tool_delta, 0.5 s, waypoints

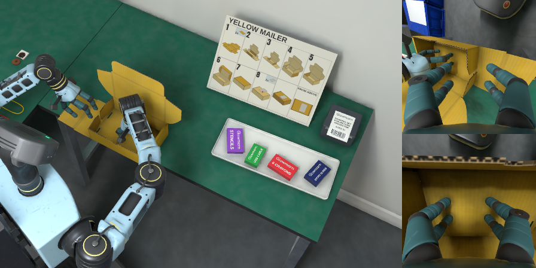R -172 1675 975, 0 100 0, -89 -1 46, 59, tips 19 -39 130, 19 36 131, -19 37 131, -19 -40 130. L -346 1577 1029, 47 86 -18, -79 50 34, 60, tips 18 38 131, 19 -38 131, -19 -38 131, -19 38 131. Base. Camera 1692, 4 86 51, 100 -4 0

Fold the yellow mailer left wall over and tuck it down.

R501500507500500500508t500497500i500505501m500503500r500499500 L556619520562472472500t500500500i500500500m500500500r500500500 B500500500
